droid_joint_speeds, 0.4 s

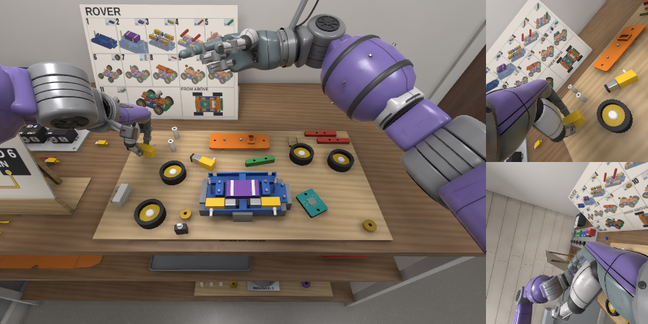R joints 96 19 -53 61 139 -73 37, 542 64 1093, -72 66 20, 58 73 -35, 52, tips 15 1 124, 15 92 125, 7 44 75, -10 41 66. L joints 136 58 -122 116 53 -54 58, 536 232 881, 1 16 -99, -98 21 3, 4, tips 16 -34 124, 16 -61 125, 6 -44 66, -10 -41 58. Torso joints 378. Base. Head 0 50. Camera 179 0 1252, 64 0 -77, 0 -100 0

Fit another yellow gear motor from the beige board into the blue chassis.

[-0.01, 0.00, 0.00, -0.01, 0.00, 0.00, -0.01, 0.47, 0.000, 0.000, 0.000, 0.000, 0.000, 0.000, 0.000, 0.000, 0.000, 0.000, 0.000, 0.000, 0.22, -0.08, -0.08, 0.06, 0.23, 0.05, -0.70, 1.00, 0.000, 0.000, 0.000, 0.000, 0.000, 0.000, 0.000, -0.003, -0.005, 0.000, -0.003, -0.002, 0.005, 0.000, 0.000, 0.000, 0.00, 0.00]
